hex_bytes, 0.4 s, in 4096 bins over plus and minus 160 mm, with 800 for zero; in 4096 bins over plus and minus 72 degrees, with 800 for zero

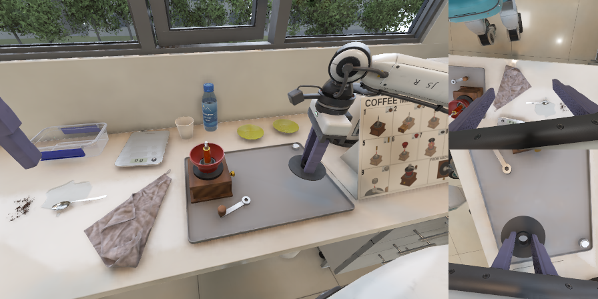R 233 345 355, 1 100 0, 15 0 99, 33. L -291 135 125, 0 100 0, -91 0 -41, 128. Base. Camera 466, 0 64 77, 100 0 0

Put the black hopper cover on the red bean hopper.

BDC7BD5C9800800800FFF800800800800800800000800800800
